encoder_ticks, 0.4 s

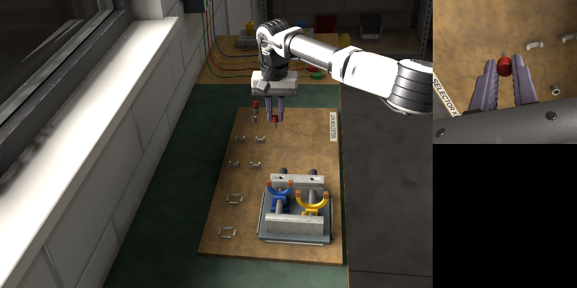R joints -66 109 84 106 70 89 46, 705 82 109, 1 -1 -100, 100 5 1, 16. Torso joints 544. Camera 548 1147 782, 24 -79 -57, -97 -23 -9
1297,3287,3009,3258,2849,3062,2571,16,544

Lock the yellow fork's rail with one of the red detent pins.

1129,3281,2964,3319,2842,3091,2668,0,544
